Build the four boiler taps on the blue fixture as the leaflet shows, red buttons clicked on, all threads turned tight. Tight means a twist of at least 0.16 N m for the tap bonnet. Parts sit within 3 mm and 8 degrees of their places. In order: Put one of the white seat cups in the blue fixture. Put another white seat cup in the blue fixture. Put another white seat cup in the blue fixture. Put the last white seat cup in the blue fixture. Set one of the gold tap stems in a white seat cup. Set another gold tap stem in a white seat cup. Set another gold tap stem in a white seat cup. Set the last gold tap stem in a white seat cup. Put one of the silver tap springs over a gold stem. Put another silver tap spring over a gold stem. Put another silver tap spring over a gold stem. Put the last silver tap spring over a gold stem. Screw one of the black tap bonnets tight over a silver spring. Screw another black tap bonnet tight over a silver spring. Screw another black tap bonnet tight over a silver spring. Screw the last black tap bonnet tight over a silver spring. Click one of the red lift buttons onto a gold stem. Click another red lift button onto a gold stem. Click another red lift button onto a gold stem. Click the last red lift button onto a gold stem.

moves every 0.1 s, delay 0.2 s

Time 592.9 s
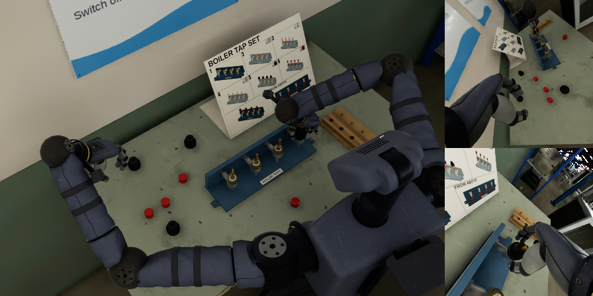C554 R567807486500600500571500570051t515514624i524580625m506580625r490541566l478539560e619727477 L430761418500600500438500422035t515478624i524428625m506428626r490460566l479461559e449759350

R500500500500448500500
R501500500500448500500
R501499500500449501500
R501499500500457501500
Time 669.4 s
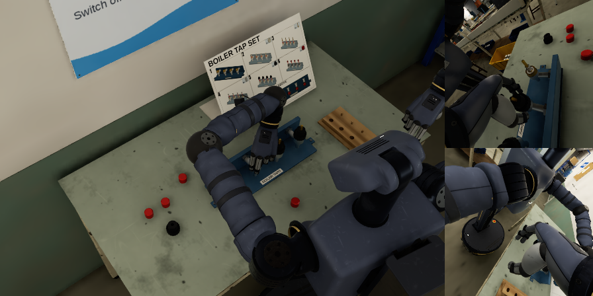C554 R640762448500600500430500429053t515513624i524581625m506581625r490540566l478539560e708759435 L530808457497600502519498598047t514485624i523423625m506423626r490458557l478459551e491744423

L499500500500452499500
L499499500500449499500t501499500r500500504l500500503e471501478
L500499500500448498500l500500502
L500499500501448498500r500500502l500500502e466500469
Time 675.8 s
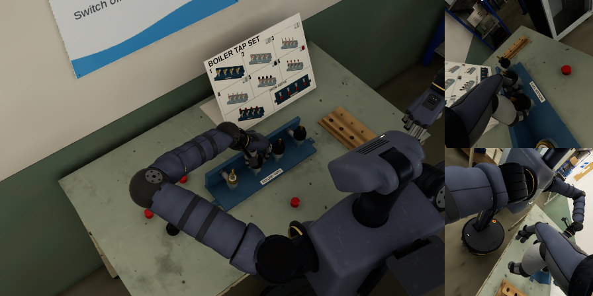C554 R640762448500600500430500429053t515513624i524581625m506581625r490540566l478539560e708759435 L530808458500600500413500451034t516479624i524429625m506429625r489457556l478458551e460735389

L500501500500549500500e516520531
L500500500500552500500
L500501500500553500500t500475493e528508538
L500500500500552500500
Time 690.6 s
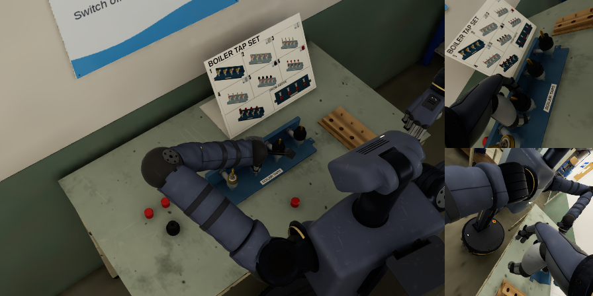C554 R639762448500600500430500429053t515513624i524581625m506581625r490540566l478539560e708759435 L529809457501600500505500400051t515487624i524421625m506420626r490460566l479461560e469721396

L501500500500444501500e539502537
L501500499500452501500e529511530
L501500499499463501500e515518521
L500501499499478500500
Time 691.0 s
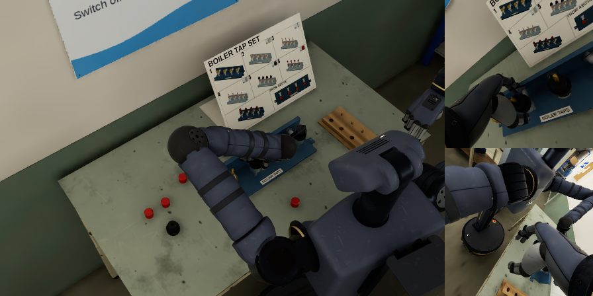C554 R640762448500600500430500429053t515513624i524581625m506581625r490540566l478539560e708759435 L529808458501600501576500435051t515487624i524421625m506420626r490460566l479461560e484722411

L500501500499491500500
L500500500
hold
Lt500498500i500501500m500502500
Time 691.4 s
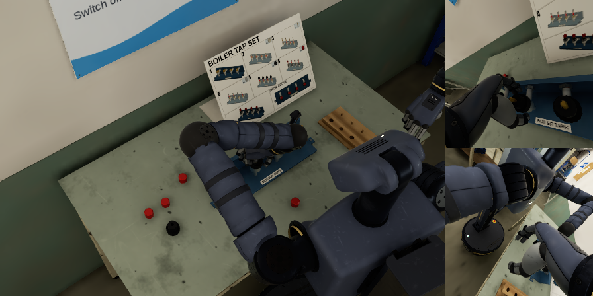C554 R640762448500600500430500429053t515513624i524581625m506581625r490540566l478539560e708759435 L529809458500600500594500467051t515487624i524421625m506420626r490460566l479461560e488727417

L500500500500498500500t500495500i500505500m500505500
L500500500500495500500m500505500
L500500500500494500500t499495500i500505500m500505500
L500500500500495500500t499496500i500505500m500505500
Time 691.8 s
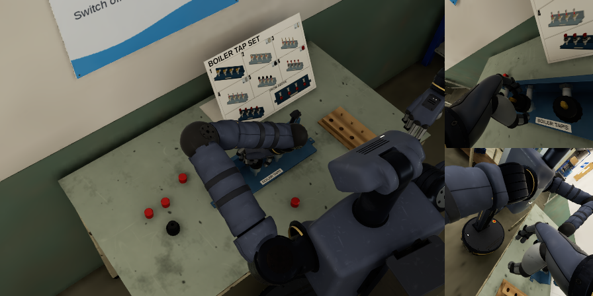C554 R640762448500600500430500429053t515513624i524581625m506581625r490540566l478539560e708759435 L529808458500600500595500468048t516485624i524422625m506422626r490460566l479461560e488727417

L500500499500498500500t500496500i500505500m500505500
L499500499500502500500t500501500i500504500m500506500
L499500500500509500500t500498500i500501500m500502499
L500500500500515500500t501487498i499505499m500505498r500500499l500500498
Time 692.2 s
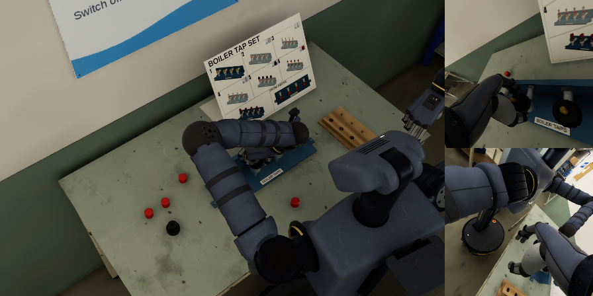C554 R640762448500600500430500429053t515513624i524581625m506581625r490540566l478539560e708759435 L529808458500600500597500474038t515481624i524428625m506427626r490460566l479461560e489728418

L501500500500524500500t501476495i499508498m500508497r500500497l501500497
L500500500500534500500i499509498m500510497e481493483
L499500500500543499500t501477494i499511497m500512496r500500497l501499497
L499500500500550499500t501476494i499512497m500513496r500500497e467496467
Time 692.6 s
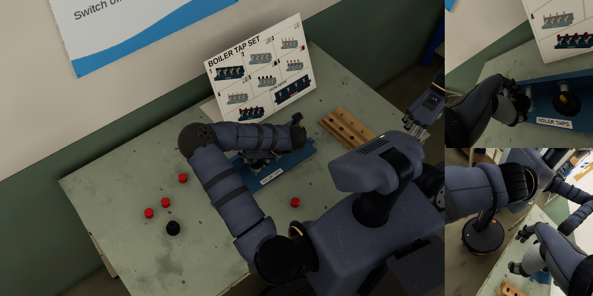C554 R640762448500600500430500429053t515513624i524581625m506581625r490540566l478539560e708759435 L529809458500600500589500454036t516480624i523429625m506429625r490460565l479461558e486727416

L499500500500553500500t501474493i499513497m500513496l500500498
L499500499500554500500r500500497l500500498e466501459
L499500499500552500500i498512497l500500498
L499500499500549499500r500499497l500499498e481497469
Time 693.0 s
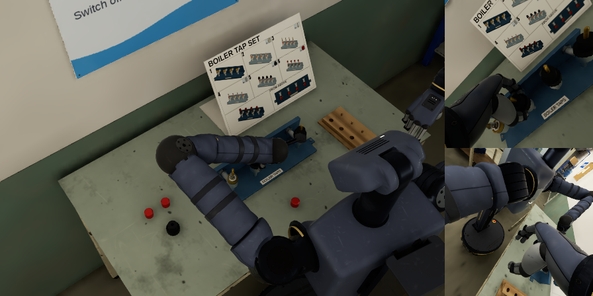C554 R640762448500600500430500429053t515513624i524581625m506581625r490540566l478539560e708759435 L529809458500600499538500408035t516480624i524430625m506429625r490460561l479460555e473725403

L499501499500543499500e494486480
L499500499500533499500l500499498
L499500499500526499500i498513497r499499498
L499500500500523500500e503493499
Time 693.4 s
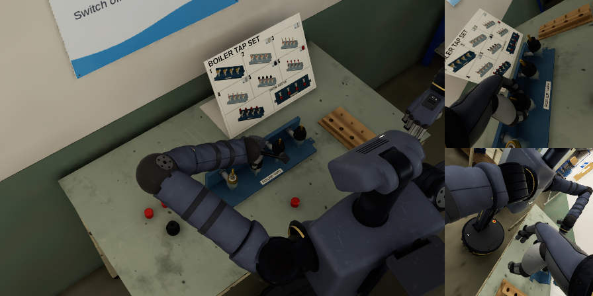C554 R640762448500600500430500429053t515513624i524581625m506581625r490540566l478539560e708759435 L530809458499600500462500407035t516479624i524429625m506429626r491459558l479459553e466721390

L499500500500522500500e493513498
L499501500499523500500r500498499l500499499e481537496
L499500500499527499500e478552496
L499500500500531499500
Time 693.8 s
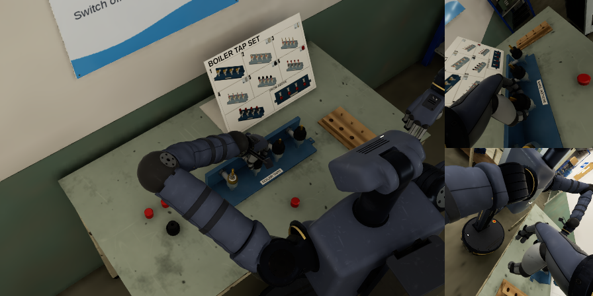C554 R640762448500600500430500429053t515513624i524581625m506581625r490540566l478539560e708759435 L530809458499600500437500423035t515479624i524429625m506429626r490459556l478459551e465721389

L499500500500534500500
L499501500500540500500
L499501500500548500500
L499501500500553500500e518519533
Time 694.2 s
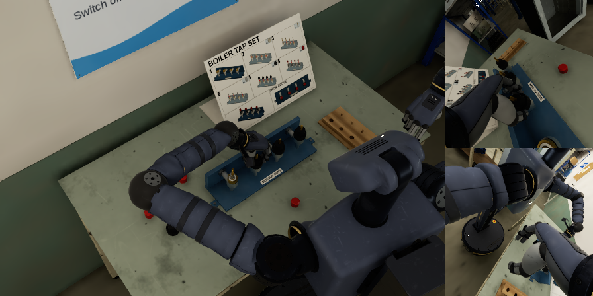C554 R640762448500600500430500429053t515513624i524581625m506581625r490540566l478539560e708759435 L530809458500600500410500456035t515479624i524429625m506428626r490457556l478458551e459740390

L499501500500554500500
L500500500500555501500e531507541
L500500500500555501500
L499500500500555501500e536501537
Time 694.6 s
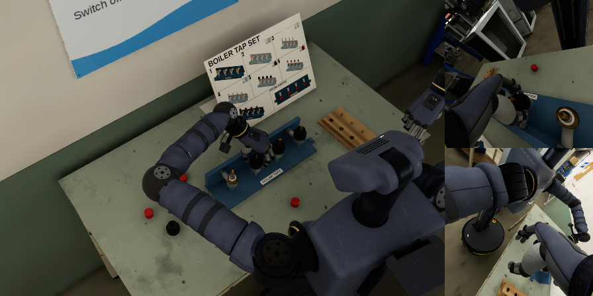C554 R640762448500600500430500429053t515513624i524581625m506581625r490540566l478539560e708759435 L529809457501600500404501528035t515478624i524429625m506428626r490457556l478458551e466749402

L499500500500554501500e534497530
L499500500500550501500
L499500500500544501500t497475493e525494518
L498500500500537501500
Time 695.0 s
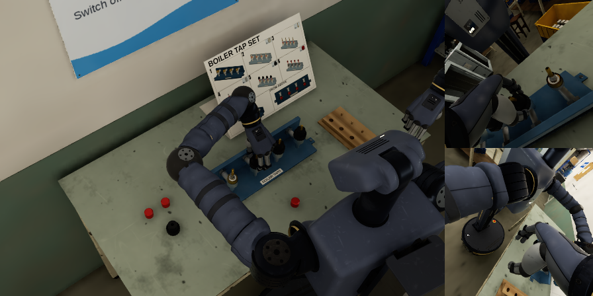C554 R640762448500600500430500429053t515513624i524581625m506581625r490540566l478539560e708759435 L530809458501600501454500589035t518479624i523429625m506429626r490457556l478458551e480750417

L498500500500531501500t491475493i499515497e516490510
L499500500500525501500t489475493e513487507
L499500501500520501500t486475493
L500500501500513500500t484476492i500513496e507492503
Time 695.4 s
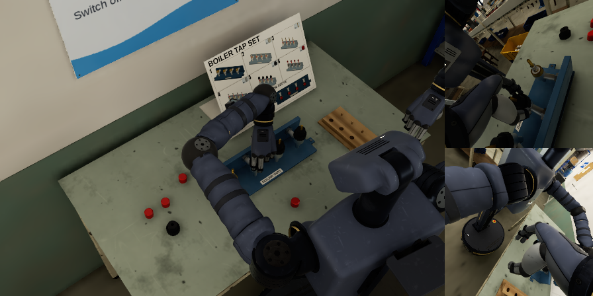C554 R640762448500600500430500429053t515513624i524581625m506581625r490540566l478539560e708759435 L530809457501600500507500600033t524478624i523429625m505430625r490457556l478458551e488748422

hold
Lt484477492i499511497m501514495
hold
L503500499500500500500t492481494i499508498m501512496
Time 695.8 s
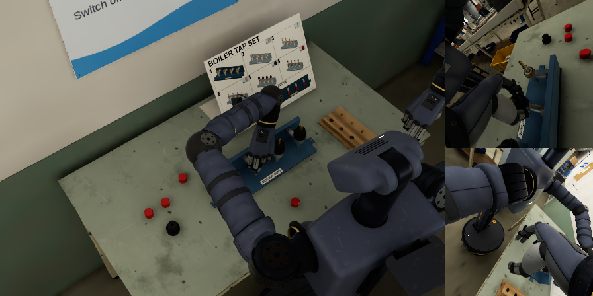C554 R639762448500600500430500429053t515513624i524581625m506581625r490540566l478539560e708759435 L528809458500600500525500597032t522477624i524432625m505429626r490457556l478458551e491744423

L503500499500493500500t496493499i500503500m500505499
L503500500500486499500t501500500i501500500m500499500
L503500500501484499500t501501500i500498500m500498500
L503500500501486499500t502502500i499497500m500497500
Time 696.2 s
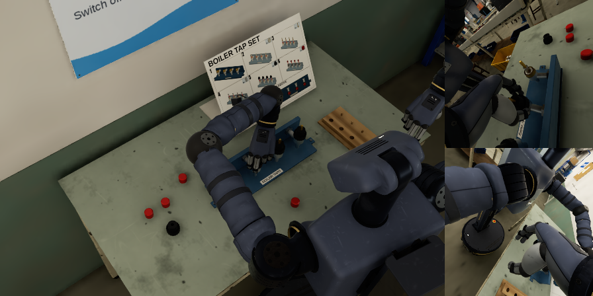C554 R639762448500600500430500429053t515513624i524581625m506581625r490540566l478539560e708759435 L529809458499600499521501598033t520478624i524431625m506429626r490457556l478458551e490744423

L502500500500491500500t501503500i499496500m500497500
L501500500500496500500t498508500i499491500m500492500r500501502l500501501
Lt496507500i499490500m500494500r500502506l501502505
L500499499t495505500i499493500m501496499r500502505l500502504
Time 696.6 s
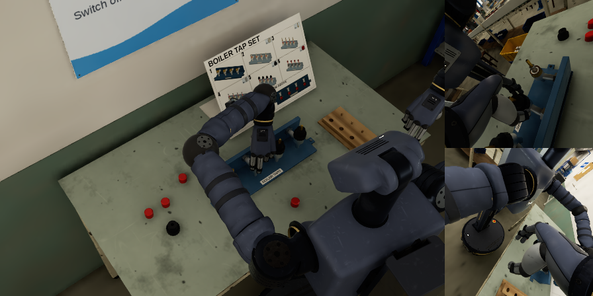C554 R640762448500600500430500429053t515513624i524581625m506581625r490540566l478539560e708759435 L529809458500600500503500600040t521481624i524427625m506425626r490457556l478458551e488746422

L499491499i500498500l501502506
L498481499500499500500t498500500i500501500r500502504
L495474496500496500500t499500500l501501504e493484493
L490472492500492500500t499500500r500501503e489478489
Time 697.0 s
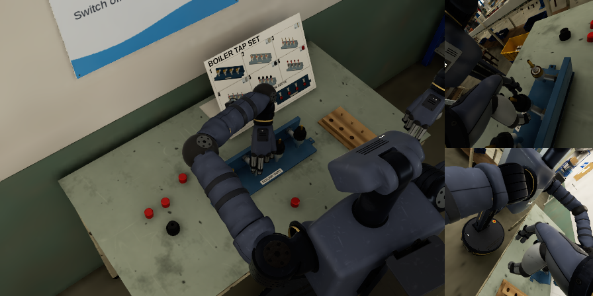C554 R640762448500600500430500429053t515513624i524581625m506581625r490540566l478539560e708759435 L529807457500600500502500600054t517487624i524418625m506419625r490459561l478460555e488745422

L480478486500485500500r500500502e479475479
L470488479500478500500e467484469
L461500471500470500500r500499501e455495456
L454510466500465499500r500499501e450504446
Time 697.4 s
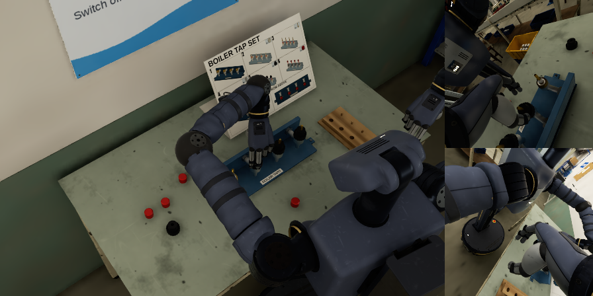C554 R640762448500600500430500429053t515513624i524581625m506581625r490540566l478539560e708759435 L525797454500600500489500599053t515488624i524419626m507419625r490461565l479461559e483737417

L450515464500462499500e450513437
L450516464500462500500e456516431
L451517463499462500500e465515429
L451516463499462500500e474512428
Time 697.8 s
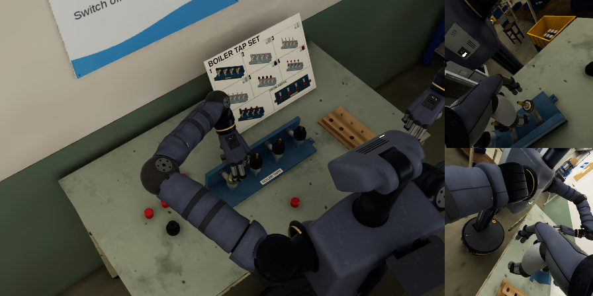C554 R640762448500600500430500429053t515513624i524581625m506581625r490540566l478539560e708759435 L506799441500600501444500583053t515488624i524419626m507419625r490460566l479461559e462738395

L450516464500462500500
L451516464500462500500
L453517465500464500500
L457518468500467500500
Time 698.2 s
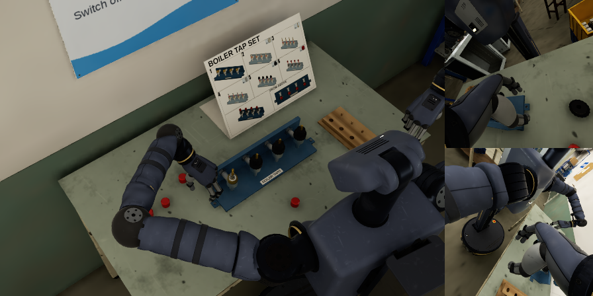C554 R640762448500600500430499429053t515513624i524581625m506581625r490540566l478539560e708759435 L485807426500600500408500539053t515488624i524419626m507419625r490460566l479461559e450744364

L467519476500475500500
L479518484500484500500
L489517492500492501500
L495514497500496501500
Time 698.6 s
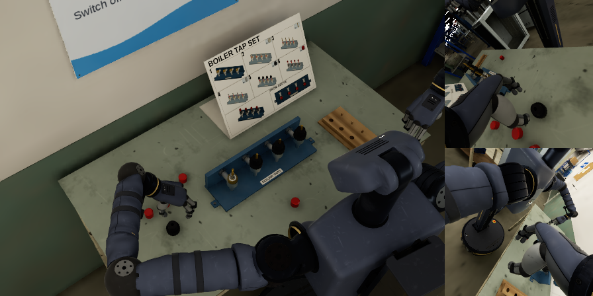C554 R640762448500600500430500429053t515513624i524581625m506581625r490540566l478539560e708759435 L467814413501600500400501492053t515488624i524419626m507419625r490460566l479461559e450751339

L499508500
L500503500500500500500
hold
hold
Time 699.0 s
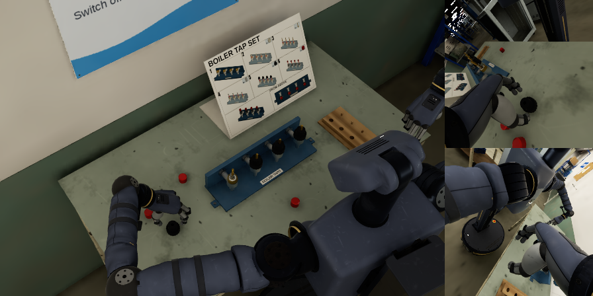C554 R640762448500600500430500429053t515513624i524581625m506581625r490540566l478539560e708759435 L464820411500600500401500484053t515488624i524419626m507419625r490460566l479461559e450753336

hold
hold
hold
L501499501
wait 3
L501506500
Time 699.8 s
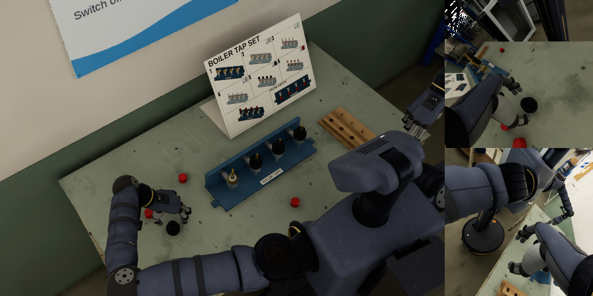C554 R640762448500600500430500429053t515513624i524581625m506581625r490540566l478539560e708759435 L464820411500600500401500484053t515488624i524419626m507419625r490460566l479461559e450753336

L502513501
L501518501e500500506
L500519500e499499506
L500516500
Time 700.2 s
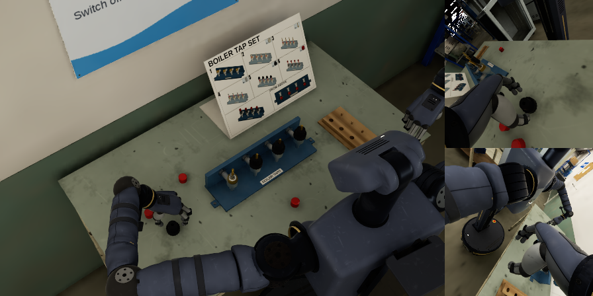C554 R640762448500600500430500429053t515513624i524581625m506581625r490540566l478539560e708759435 L465823411500600500401500484053t515488624i524419626m507419625r490460566l479461559e450753337

L500514500
L500508500
hold
L500500499
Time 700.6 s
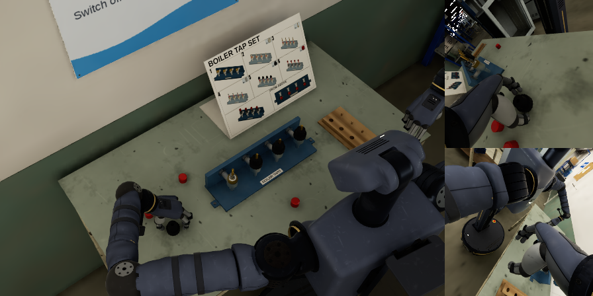C554 R640762448500600500430500429053t515513624i524581625m506581625r490540566l478539560e708759435 L465830411500600500401500484053t515488624i524419626m507419625r490460566l479461559e450753339

hold
hold
hold
Lt500495500i500505500m500505500
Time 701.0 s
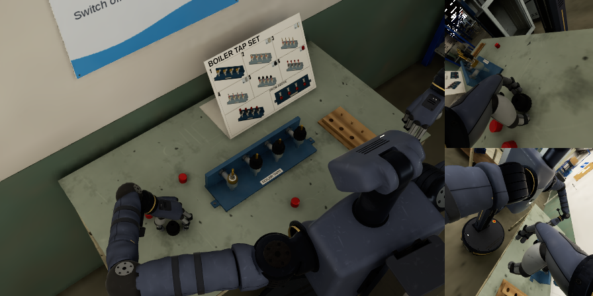C554 R640762448500600500430500429053t515513624i524581625m506581625r490540566l478539560e708759435 L464830411500600500401500484053t515488624i524419626m507419625r490460566l479461559e450753339

hold
Li500505500m500505500
Lt500496500i500505500m500505500
Lt500496500i500505500m500505500
Lt500496500i500505500m500505500
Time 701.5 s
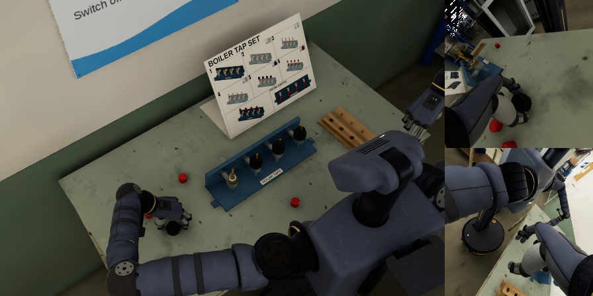C554 R640762448500600500430500429053t515513624i524581625m506581625r490540566l478539560e708759435 L464830411500600500401500484044t515483625i524424626m506424625r490460566l479461559e450753339

Lt500499500i500503500m500505500
Lt500501500i500500499m500505500
Lt500494499i500504499m500502499
Lt501482497i499508499m500505498r500500498l500499498
Lt502474494i499511498m499508497r500500497l501500497
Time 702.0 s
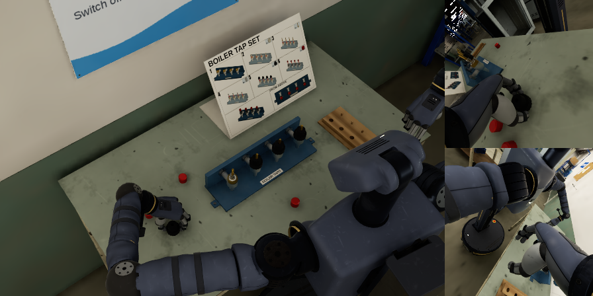C554 R640762448500600500430500429053t515513624i524581625m506581625r490540566l478539560e708759435 L465830411500600500401500484038t515483625i524428625m506430626r490460566l479461559e450753339

Lt502476494
L501495500t502476494i498514497m499511497r500500497l501500497
L501486501500499500500r500500497
L504477503500493500500m500512496l500500498
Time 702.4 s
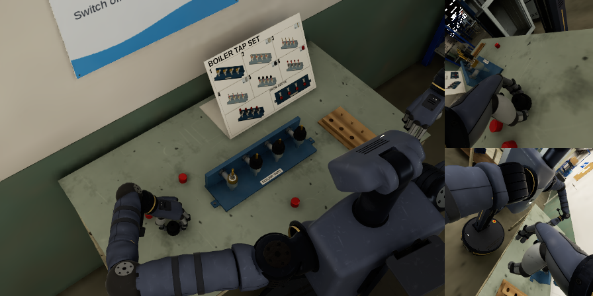C554 R640762448500600500430500429053t515513624i524581625m506581625r490540566l478539560e708759435 L464830411500600500401500484034t515479624i524429626m506430625r490460563l479461557e450753339

L510471507500483500500t502475493i499514496r500500497l500500498
L516471511500473500500t502474493l500500498
L520474515500465500500i499515496r500499497l500499498
L523478516500460500500t502473492
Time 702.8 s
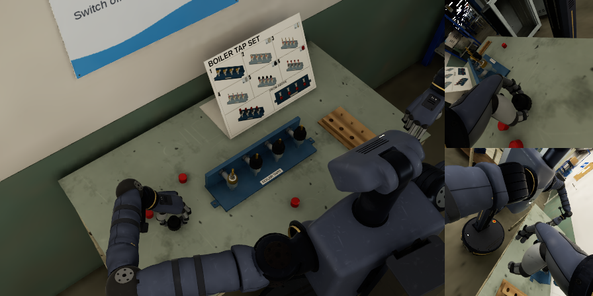C554 R640762448500600500430500429053t515513624i524581625m506581625r490540566l478539560e708759435 L466822412500600500404500473034t515479624i524429626m506430625r491460560l479461554e451753335

L523481516500459500500
L522482516501461499500t503473492r499499499l500499499
L521484515501464499500
L520486514500466500500
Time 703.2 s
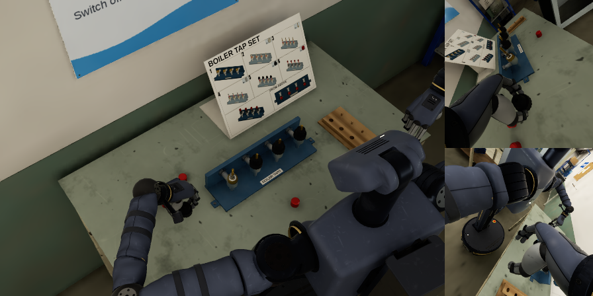C554 R640762448500600500430500429053t515513624i524581625m506581625r490540566l478539560e708759435 L476812419499600499432499426034t514479624i524430625m506430625r491459558l479460552e453753325

L519486514500466500500r500499499l500499499
L519485514500466500500
L519485514500466500500e493484530
L520485514500464500500e491479542
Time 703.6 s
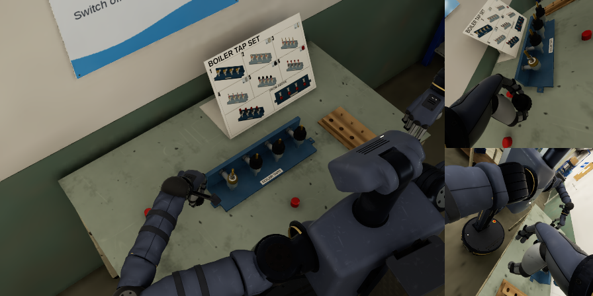C554 R640762448500600500430500429053t515513624i524581625m506581625r490540566l478539560e708759435 L484806425500600499477499403034t515479624i524429625m506430625r490458557l478459551e453753326

L520483516501462500500
L523483517501460500500
L524482518500458500500
L525482518500457500500e518465588
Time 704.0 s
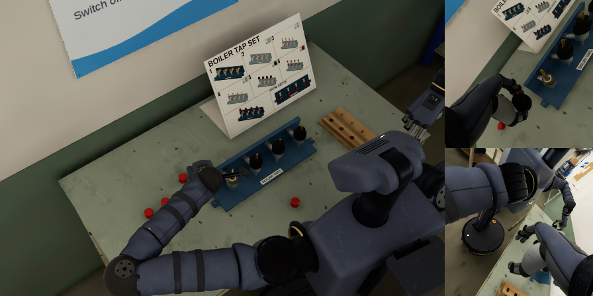C554 R640762448500600500430500429053t515513624i524581625m506581625r490540566l478539560e708759435 L493799431500600500529500404034t515479624i524429625m506430625r490458556l478458551e450745343

L525482518500457500500e529467584
L523485516499461500500t504473493i497515496r500499499e533469569
L520490513499466500500e536467553
L515496510499474500500e532469535
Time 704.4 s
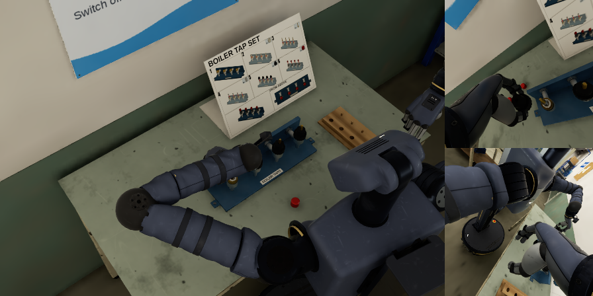C554 R640762448500600500430500429053t515513624i524581625m506581625r490540566l478539560e708759435 L503791438500600501579501438034t515479624i524429625m506430625r490458556l478458551e456731378

L510500507500482500500e525477522
L505506504500489499500e515489513
L503510502500494499500
L501509500
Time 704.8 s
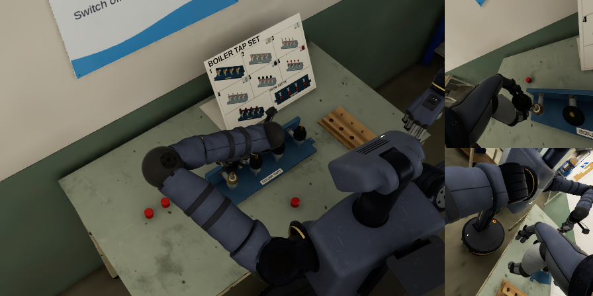C554 R640762448500600500430500429053t515513624i524581625m506581625r490540566l478539560e708759435 L510789443499600500596501473034t516479625i523429625m506431625r490457556l478458551e469719394

hold
hold
hold
L500500500
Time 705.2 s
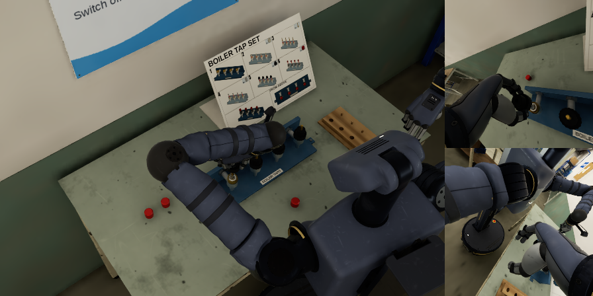C554 R640762448500600500430500429053t515513624i524581625m506581625r490540566l478539560e708759435 L510792443500600500598500479034t516479625i523429625m506431625r490457556l478458551e471719397

hold
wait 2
L500502499
L499504499
L499505499500499500500
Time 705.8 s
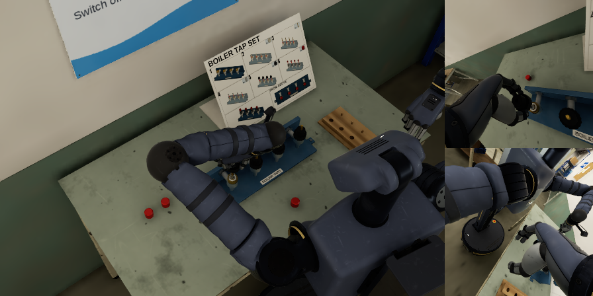C554 R640762448500600500430500429053t515513624i524581625m506581625r490540566l478539560e708759435 L510792443500600500598500479034t516479625i523429625m506431625r490457556l478458551e471719397

L499506499
L500510499
L500513500
L500514500
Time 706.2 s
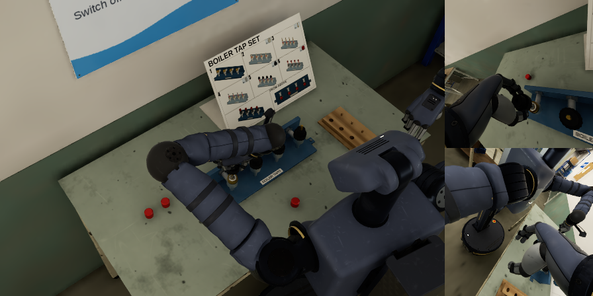C554 R640762448500600500430500429053t515513624i524581625m506581625r490540566l478539560e708759435 L510794443500600500598500479034t516479625i523429625m506431625r490457556l478458551e471721397

L500514500t502473492i499515496
L500512500
L500510500
L500510500
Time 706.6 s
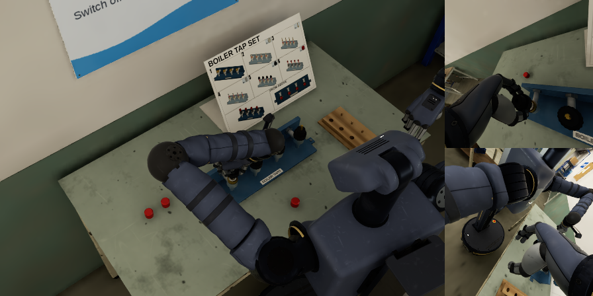C554 R640762448500600500430500429053t515513624i524581625m506581625r490540566l478539560e708759435 L510800443500600500598500479034t516479625i523429625m506431625r490457556l478458551e471724399

L500512500
L500512500
L500509500
L500505500
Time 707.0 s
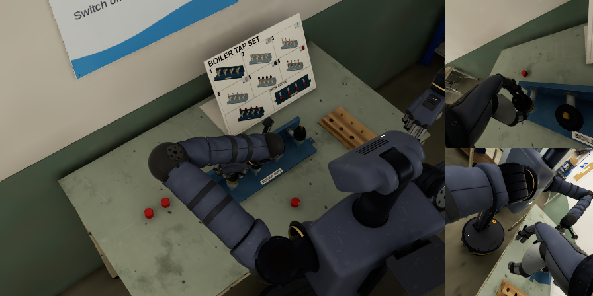C554 R640762448500600500430500429053t515513624i524581625m506581625r490540566l478539560e708759435 L510806443500600500598500479034t515479625i524429625m506431625r490457556l478458551e471727402

hold
hold
hold
L500501501500512501500e496496494
